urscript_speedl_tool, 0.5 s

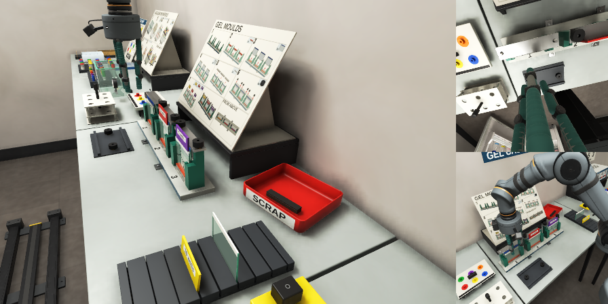R -296 241 879, 0 100 0, 83 0 -56, 34. Base. Camera 399, 1 47 88, 100 -2 0

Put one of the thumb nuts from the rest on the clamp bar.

speedl(in_tool([-0.118, -0.088, 0.169, 0.00, 0.00, 0.00]), a=5)
rq_move(189)
set_base([0.000, 0.000, 0.000])
